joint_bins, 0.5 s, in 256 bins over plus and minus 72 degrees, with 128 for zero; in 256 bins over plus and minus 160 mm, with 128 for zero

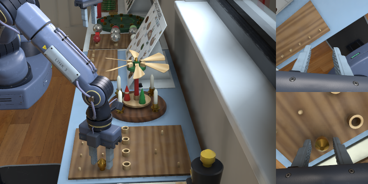R joints 56 39 17 89 -37 45 -79, 389 -529 34, 0 0 -100, 86 -50 0, 40. L joints -27 12 1 117 -20 63 -1, 338 109 252, 0 0 -100, -65 -76 0, 40. Torso joints 505. Base. Camera 442 -1519 743, 5 90 -44, 100 -6 -1

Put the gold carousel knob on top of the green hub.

128 127 128 128 129 129 128 40 128 128 128 128 128 128 128 93 128 128 128 128
